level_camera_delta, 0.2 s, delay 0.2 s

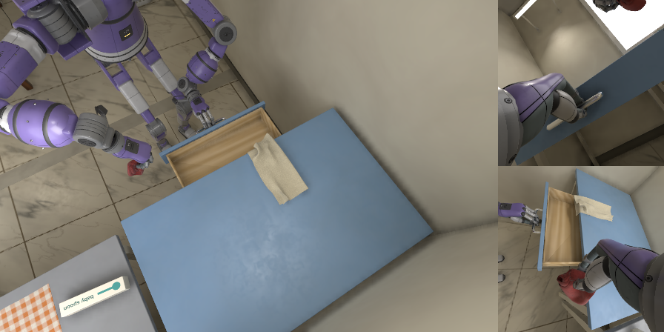R -351 842 354, -30 95 1, 95 30 -2, 9, tips 14 32 126, 21 55 126, 4 56 126, -13 48 122. L -173 1083 600, 40 62 -67, -31 78 54, 0, tips 15 -43 123, 20 -52 125, 5 -50 123, -12 -52 122. Base. Camera 1785, 1 93 36, 100 -1 0

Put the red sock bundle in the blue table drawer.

R499500501500500500491t501505499i500497499m500498499r500500500 L460497566500500500500t504469484i499518492m499504498r501504498 B500500500
